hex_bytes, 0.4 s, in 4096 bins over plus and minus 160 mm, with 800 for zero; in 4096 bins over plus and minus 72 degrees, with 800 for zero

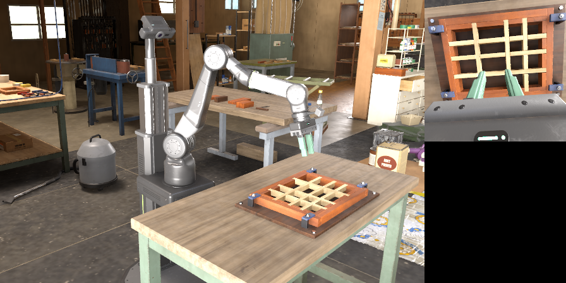R 366 478 1501, 21 96 -20, -70 0 -72, 36. Base. Camera 670, 0 28 96, 100 -1 0

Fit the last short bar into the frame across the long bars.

80A8127EB7FD81E7FEACA800800800
